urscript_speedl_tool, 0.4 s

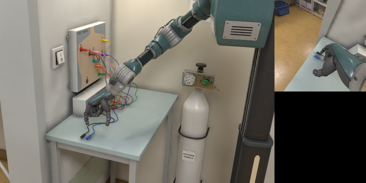R -138 583 1155, 2 94 -35, -98 9 19, 47, tips 15 4 124, 15 89 125, 6 43 74, -10 40 66, -21 39 60. Base. Camera 656, 2 36 93, 100 -4 0

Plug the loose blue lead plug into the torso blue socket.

speedl(in_tool([-0.002, 0.001, 0.012, 0.00, 0.00, 0.00]), a=5)
rq_move(129)
set_thumb([0.000, 0.000, 0.000])
set_index([0.000, 0.000, 0.000])
set_middle([0.000, 0.000, 0.000])
set_ring([0.000, 0.000, 0.000])
set_little([0.000, 0.000, 0.000])
set_base([0.000, 0.000, 0.000])
